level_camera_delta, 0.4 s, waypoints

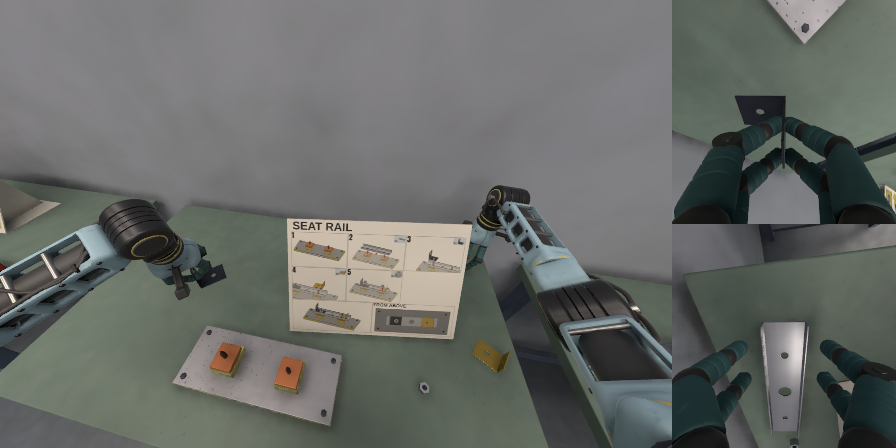R 405 560 461, -12 99 4, -30 0 -95, 70, tips 19 -43 131, 19 43 131, -19 43 131, -19 -43 131. L -334 433 306, -21 92 33, -85 0 -52, 0, tips 18 5 131, 19 -6 131, -19 -6 130, -19 6 130. Base. Camera 1471, 0 68 73, 100 0 0

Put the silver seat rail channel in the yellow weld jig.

R500531500500500498490t500505500i500495500m500495500r500505500 L500500500t500473482i500542459m500540462r500460463 B500500500
